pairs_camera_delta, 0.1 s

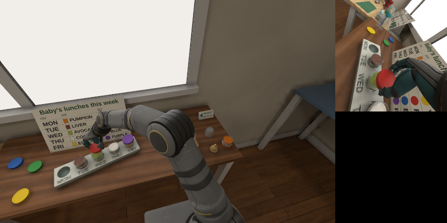R -330 161 689, 0 73 69, -99 -12 12, 50, tips 13 9 105, 21 71 105, 5 71 105. Base. Camera 698, 0 -73 -69

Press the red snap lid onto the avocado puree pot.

position x=-11 y=+14 z=+1 rotation rx=+0.0 ry=-0.1 rz=+0.2 grip=-15 thumb thumb_x=+4 thumb_y=+44 thumb_z=-15 index index_x=-3 index_y=-24 index_z=-4 middle middle_x=+0 middle_y=-23 middle_z=-6 | base forward=+0 left=+0 turn_left=+0.0
